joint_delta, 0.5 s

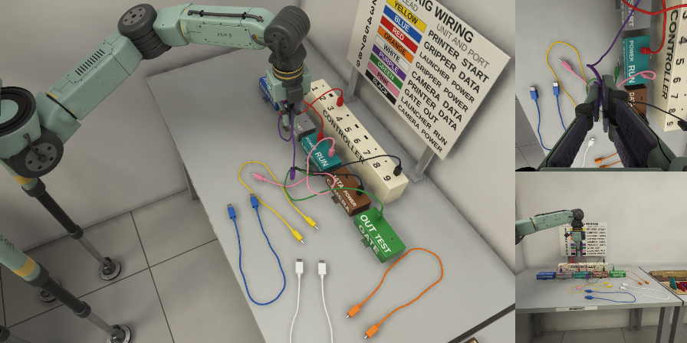R joints -34 104 76 80 -99 -102 42, 803 -79 209, 9 0 -100, 100 -2 9, 2. Torso joints 592. Base. Camera 523 -655 896, 19 54 -82, 94 -33 0

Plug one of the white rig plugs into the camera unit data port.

R546475520415510478632498 B500500500
